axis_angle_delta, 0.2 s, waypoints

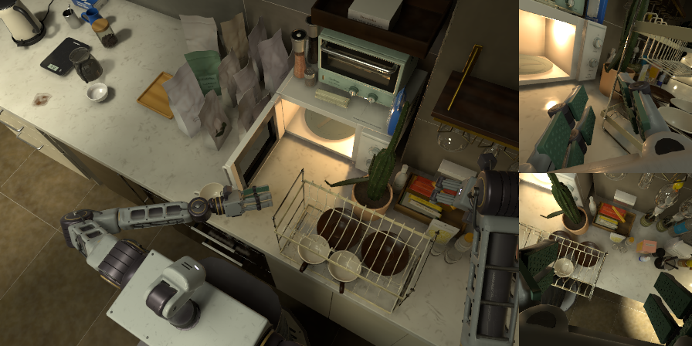R 510 -434 611, 34 9 -94, 7 -100 -7, 112. L 486 101 160, 68 -73 -8, -60 -62 51, 41. Camera 28 -330 1460, 35 33 -87, 51 -85 -12

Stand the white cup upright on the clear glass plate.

right position: -0.1 0.0 0.1
left position: -1.3 1.0 0.0; rotation: -0.07 -0.01 -1.00 2.7
